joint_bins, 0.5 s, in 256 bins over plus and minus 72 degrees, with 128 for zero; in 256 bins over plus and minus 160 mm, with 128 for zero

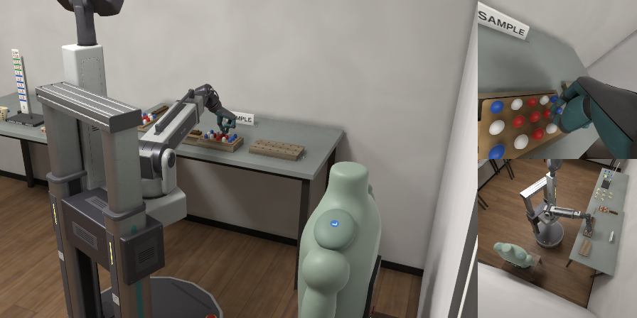R joints -25 100 58 -28 -76 51, 638 191 857, 0 0 -100, 91 -42 0, 0, tips 15 41 121, 21 53 120, 6 37 87, -9 31 79, -18 32 70. Torso joints 465. Base. Camera -931 -1347 1673, 67 62 -40, 69 -73 2

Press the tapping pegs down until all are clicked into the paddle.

128 126 126 128 130 129 0 128 128 128 128 128 128 128 128 128 128 128 128 128 128 128 128 128 128 128
